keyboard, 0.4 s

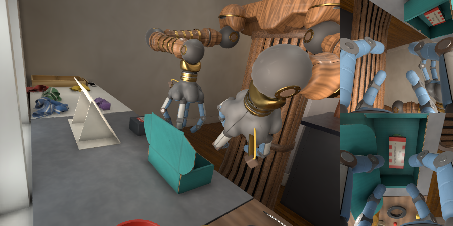R 77 266 714, 0 100 0, 98 0 -22, 68, tips 0 -44 179, 44 0 179, 0 44 179, -46 0 179. L 215 199 509, 15 68 72, -78 53 -33, 68, tips 0 43 179, 44 0 179, 0 -44 179, -44 0 179. Base. Camera 1323, 3 29 96, 99 -11 0

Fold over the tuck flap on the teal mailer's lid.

R> d3 r11 w2 ring 2 1 0
